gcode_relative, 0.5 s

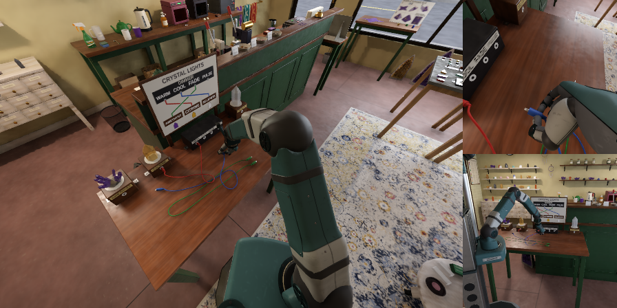R 524 376 893, -21 58 -78, 64 -52 -57, 2, tips 18 34 107, 19 56 108, 7 44 63. Base. Camera 13 192 1577, 60 16 -78, 25 -97 0

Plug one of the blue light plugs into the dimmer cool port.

G91 G1 X0.3 Y-0.1 Z0.0 A0.1 B0.2 C0.0 S0.0
M100 (base) 68.8 2.3 3.9
